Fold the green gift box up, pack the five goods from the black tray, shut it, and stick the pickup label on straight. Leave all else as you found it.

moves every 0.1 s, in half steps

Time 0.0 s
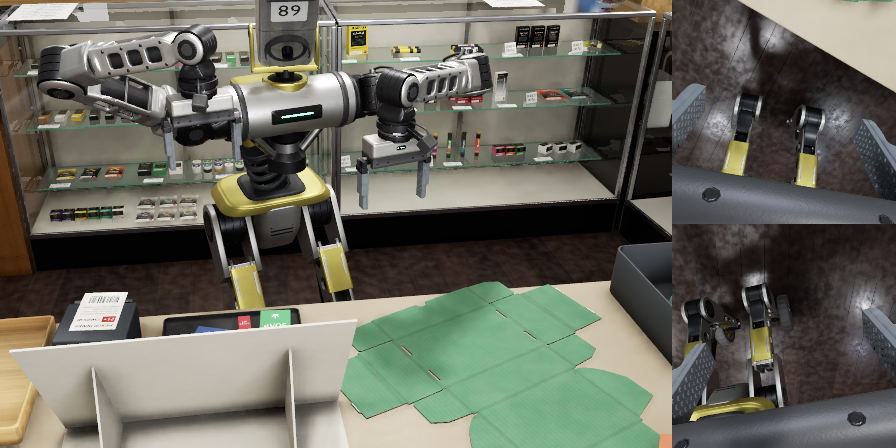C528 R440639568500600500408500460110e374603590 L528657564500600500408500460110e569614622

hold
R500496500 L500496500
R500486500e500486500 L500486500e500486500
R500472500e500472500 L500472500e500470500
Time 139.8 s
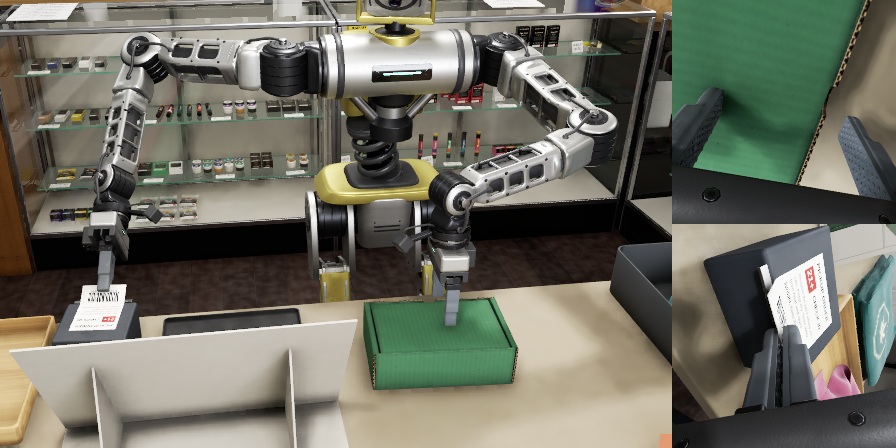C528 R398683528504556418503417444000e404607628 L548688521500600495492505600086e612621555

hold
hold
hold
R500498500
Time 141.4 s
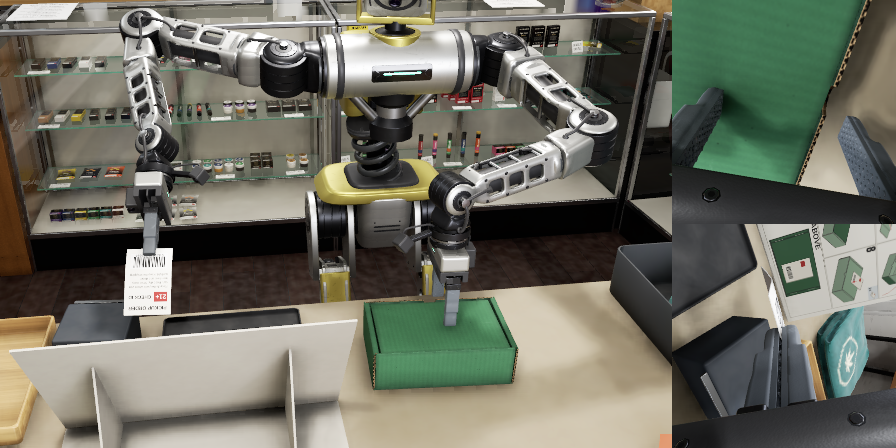C528 R426661521505558418503418442000e404597627 L548688521500600495492505600086e612621555

R603502470
R597502456
R593502443500498500500 L503502500
R595504445 L514474489
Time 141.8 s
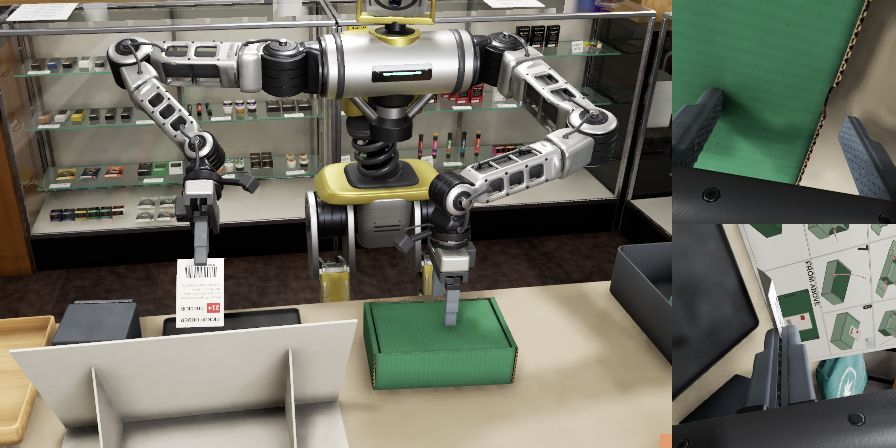C528 R448662512505558418504418443000e401606608 L548688521500600496492504600086e612621555

R597504453 L532446470504500499460
R605502466 L551448449503500500460e518464501
R606502476 L566468433503500500460
R609502487 L573480426503500500460
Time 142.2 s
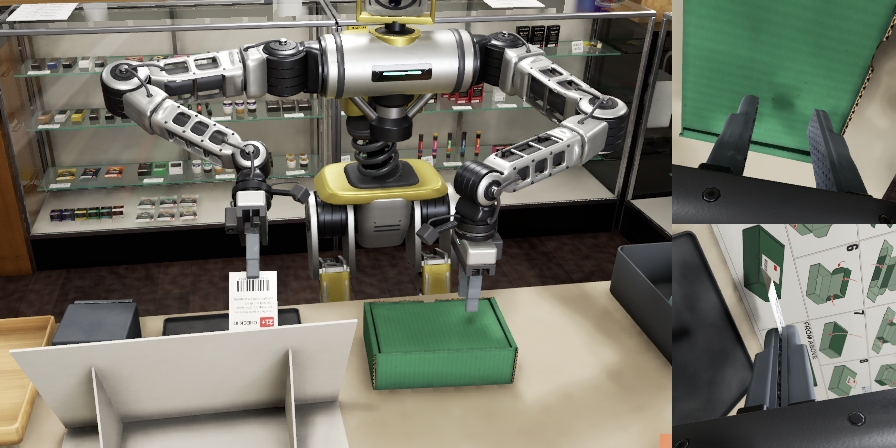C528 R470662504505558418504418443000e406609580 L558679511500600498492502600038e615615555

R610502497e559514381 L569482431503500500462
R609502510e569512388 L542490457500500500500
R608502520500498500500e582516398 L514496486
R605504531e590524409
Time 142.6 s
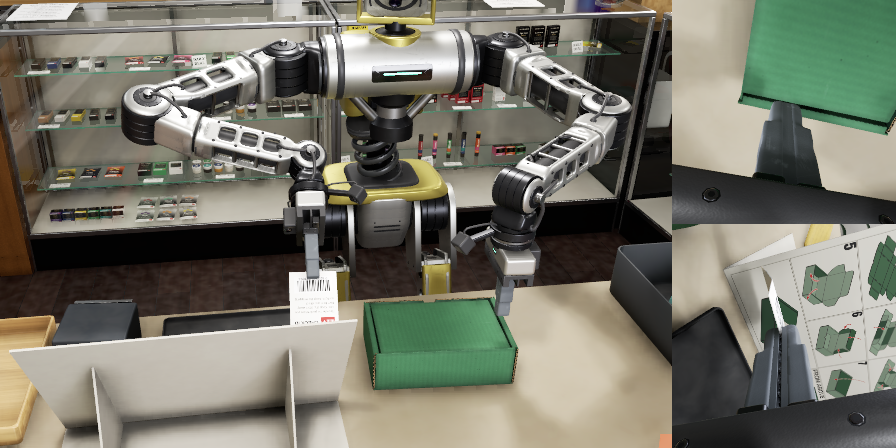C528 R494663506506558418504418443000e422613555 L568676501500600499493501600000e616614556

R602502537e597528419
R605502525e609528428
R607504508e616524438
R610504494e614520450
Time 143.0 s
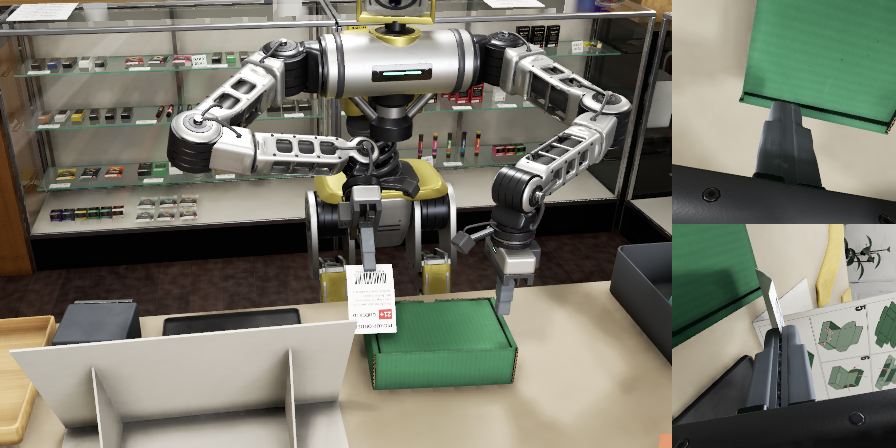C528 R518663511506557418504418443000e445618539 L568676501500600498492502600000e616614556

R609504490500498500500e612518464
R610502488e609514476
R602500488e599510486
R562500494
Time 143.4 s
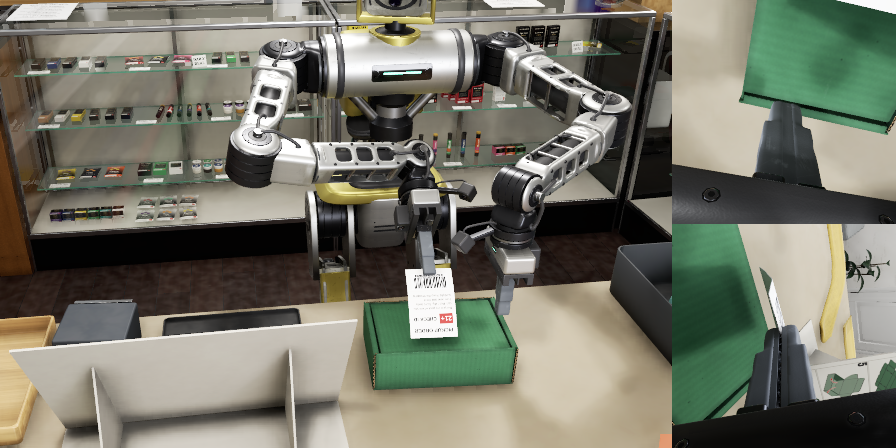C528 R541664509506557418505418443000e469622534 L568676501500600498492502600000e616613556

hold
R499500499
hold
hold
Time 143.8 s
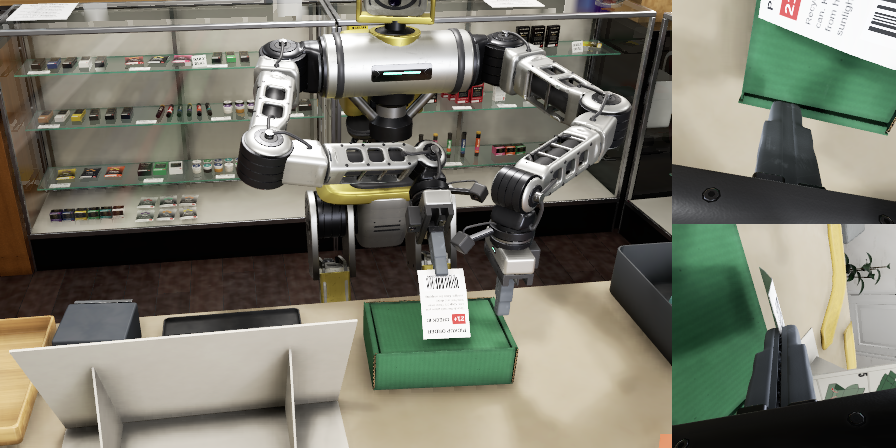C528 R544664509507558418505418443000e472622534 L568676501500600498492502600000e616614556

R500500500
R499510504
R496530513
R496540518
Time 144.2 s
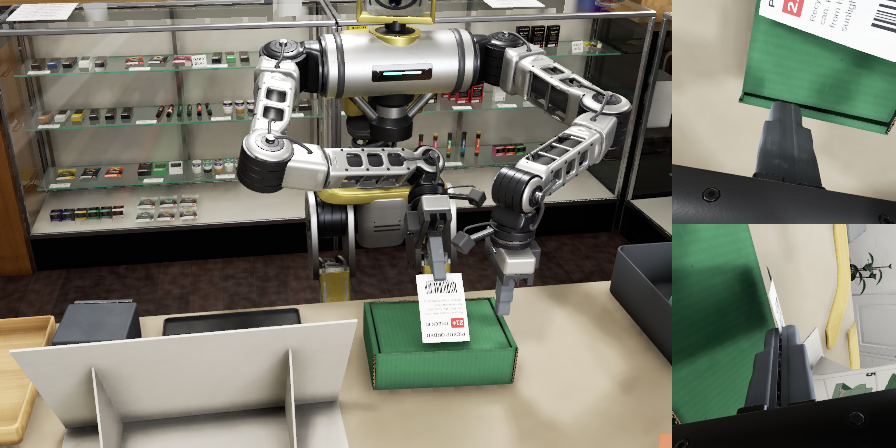C528 R543668511507558418505418443000e472624534 L568676501500600498492502600000e616614556

R497536523
R499534524
R500538525497502500500
R500540523492502500500 L487502504
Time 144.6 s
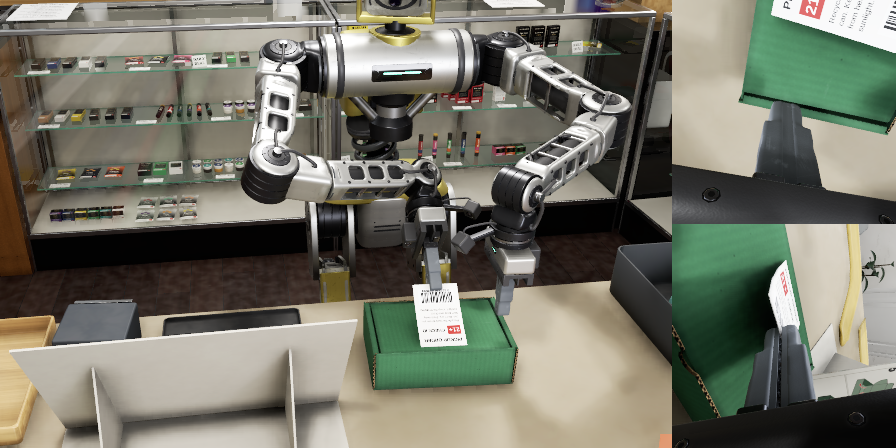C528 R543676516506556417504417444000e473629536 L568676501500600498492502600000e616614556

R497538517484500499500 L463502511
R499534513479500499500e518522507 L446500517
R500528508479500499500 L443500517500502500500
R501518504486500500500 L435508514
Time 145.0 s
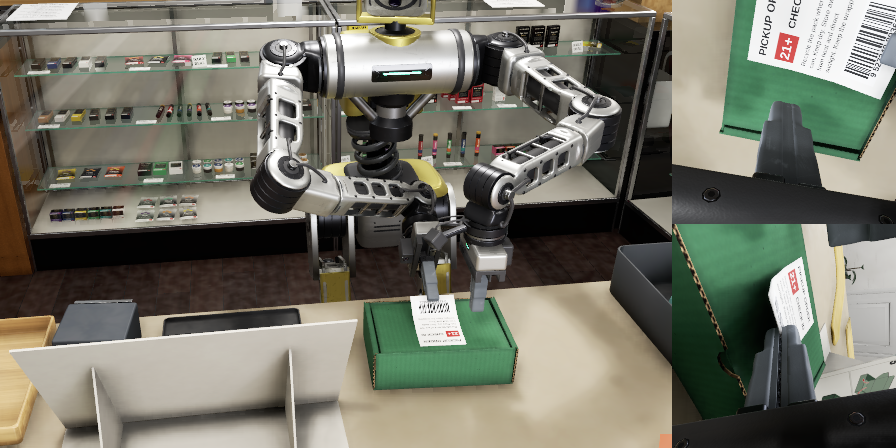C528 R543683518507543410503410457000e477635538 L557676504500600498493502600000e611614554

R500508503 L415524509
L424544503e435520486
L458562500e455528494
R501500499 L486556500e482524501
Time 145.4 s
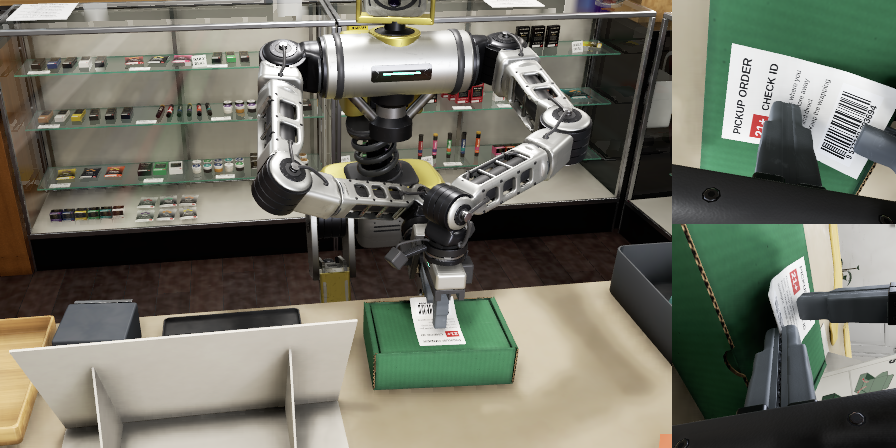C528 R543683518506543410503410457000e478636538 L544687505500600499493501600000e599619551

L499528501e496512501
R500498500499500499514 L500514500
hold
R501500501
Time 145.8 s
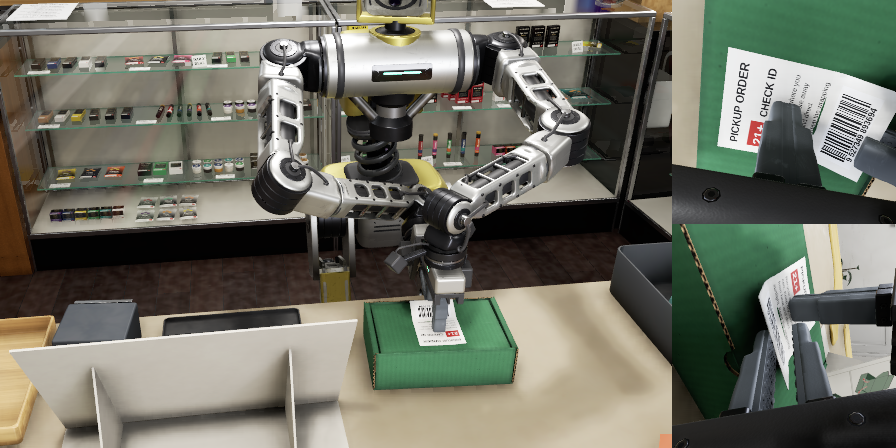C528 R543683518507542410503409458015e478636538 L544687505500600498493502600000e598620551

hold
R497498511506500500500
R496492535516500501500
R485496552524500501500 L501502499
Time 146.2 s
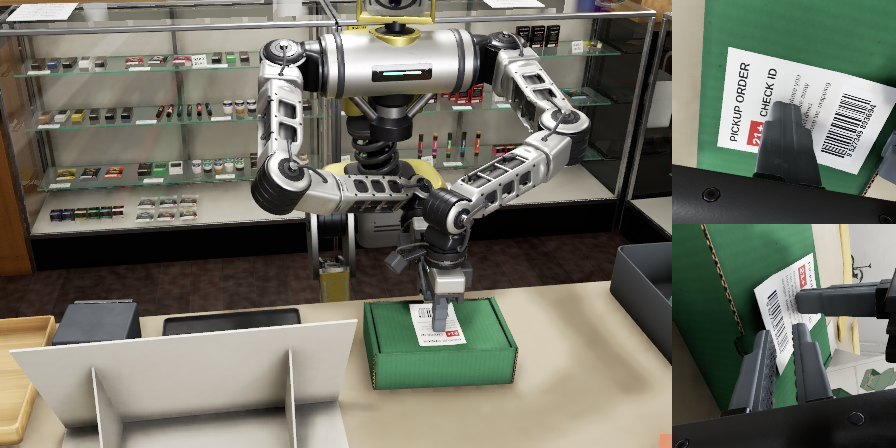C528 R542682524507549413503413451015e477636538 L544687505500600498493502600000e598620551

R465514558531500503500 L500482497
R463536543527500501500 L501472482
R482556510e483514509 L503482455
R497554492503500500500 L503508452
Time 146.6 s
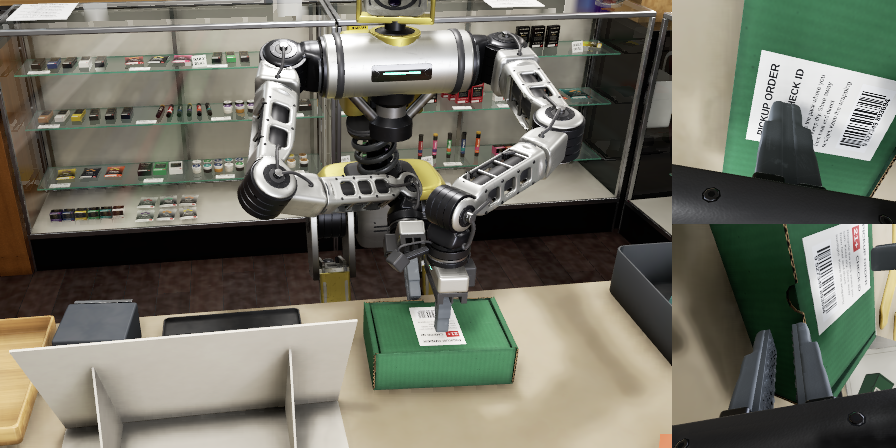C528 R536691530506561421504421439015e471639540 L544684499500600499493501600000e595618550

R501528493 L501530473
L501530493
hold
L500512508
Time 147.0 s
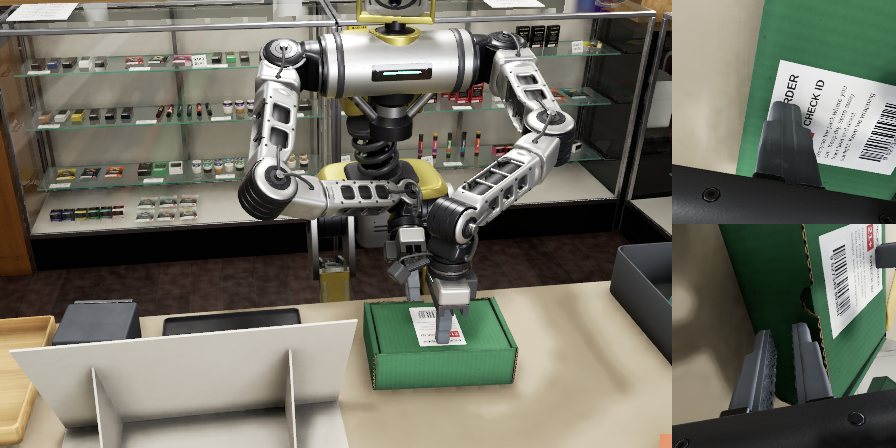C528 R536693530506561421504421439015e472640540 L544687497500600498493502600000e592620550

L500510523
L500510542
L499510558
L496510566
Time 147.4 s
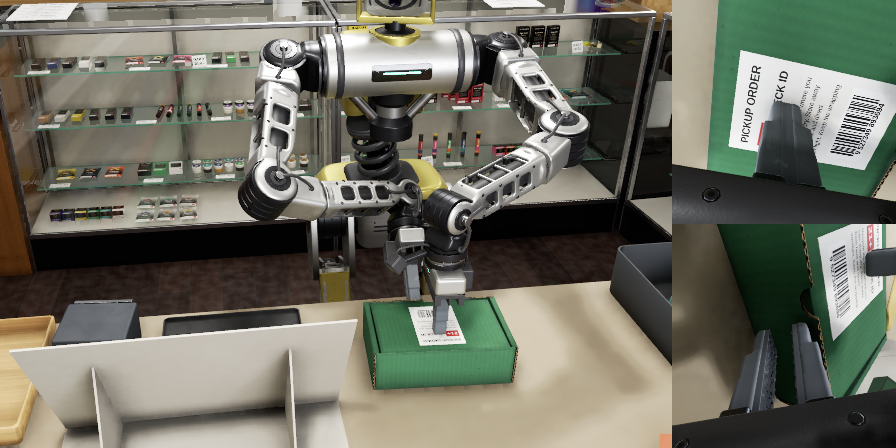C528 R536693530506562422504421439014e472640540 L544687505500600497493503600000e598620551

L497510568e534500506
L497510568
L497510568
L497510554
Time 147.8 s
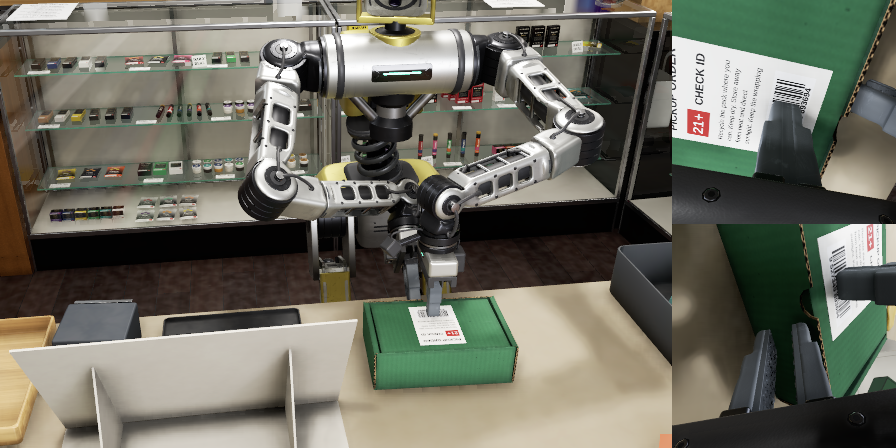C528 R536693530506562422504421438014e472640540 L543688518500600497493503600000e605620553

L500508528
hold
hold
R493458510 L507462504
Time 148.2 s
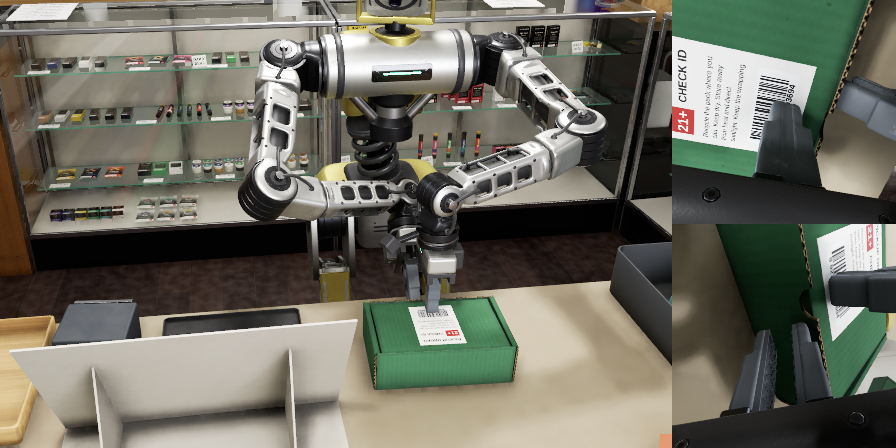C528 R536692530506562421504421439014e472640540 L543687520500600498493502600000e606620553

R480418517504500501540 L520420503501500501540
R452422503516500501540 L547414498494500506540
R425444479525500503540e398438495 L575436498489500509540e589464532
R412456466531500503516e378430509 L591448497486500511520e602470548
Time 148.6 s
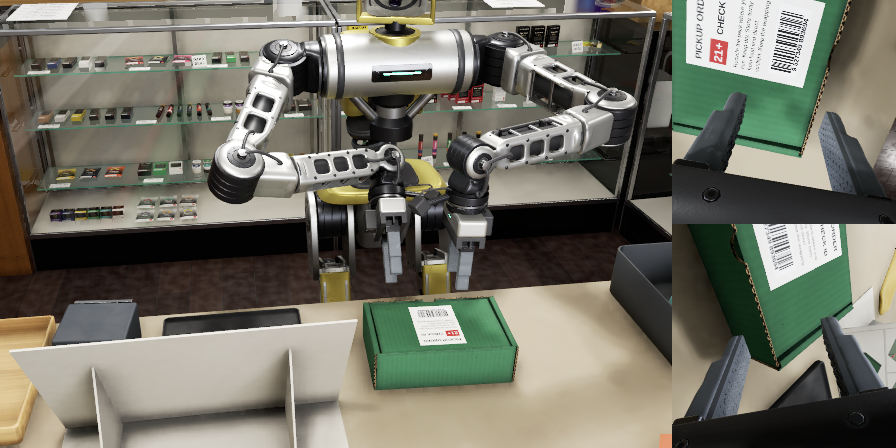C528 R524676528505572431506430428060e459631538 L555671520495600492493508599060e618612557

R409460466531500503500e376432526 L595450498486502511500e598476561
R411460468530500501500e383434541 L596452500487502510500
R409458466530500501500 L588456500487500510500
R409458466530500501500 L555474501
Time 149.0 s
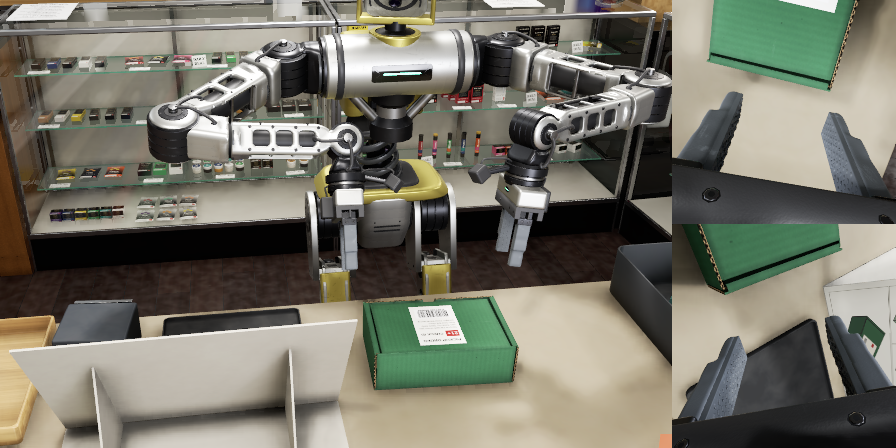C528 R504667521504586449507449414060e433616546 L575661520488598482493517598060e639608571

R415462469527502501500
R448478482517502500500
R484492493
L503502500500500500500
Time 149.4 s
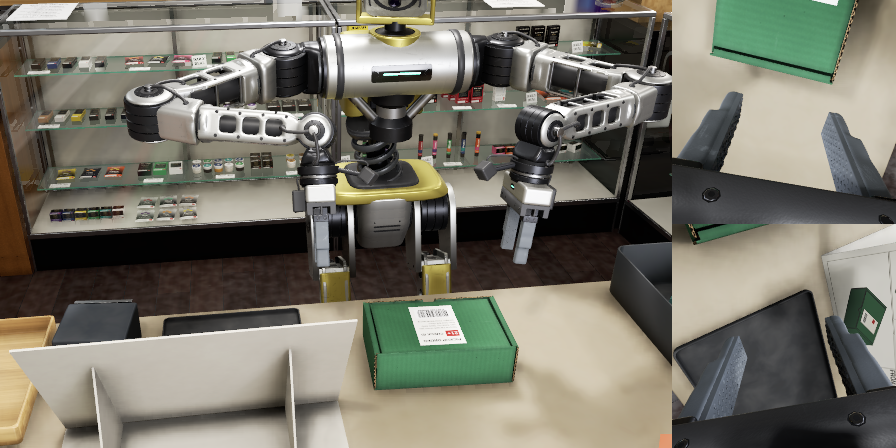C528 R495663517504591458506458410060e422610554 L575661520488598482493517598060e640608573

hold
R499502501
hold
hold
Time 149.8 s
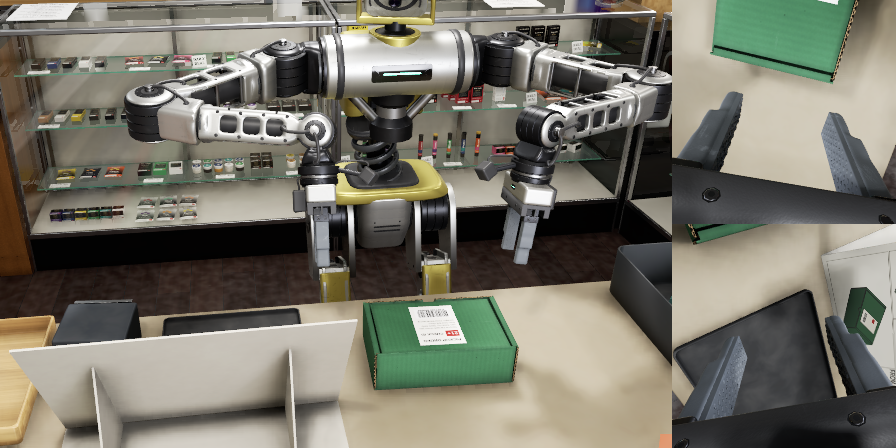C528 R495663517504591458506458410060e422610554 L575661520488598482493517598060e640608573

hold
hold
hold
hold
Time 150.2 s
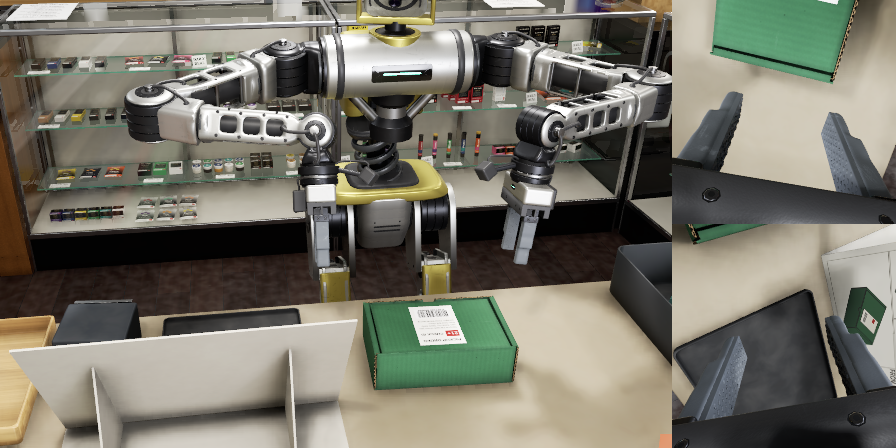C528 R495663517504591458506458410060e422610554 L575661520488598482493517598060e640608573

hold
hold
hold
hold
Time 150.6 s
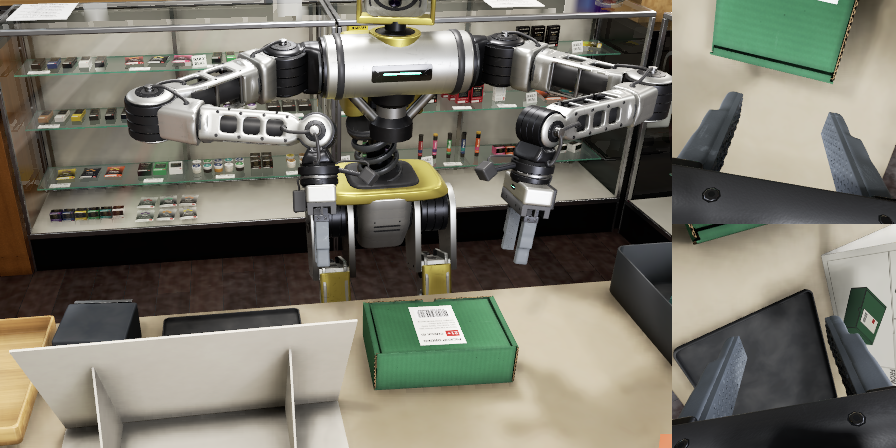C528 R495663517504591458506458410060e422610554 L575661520488598482493517598060e640608573

done
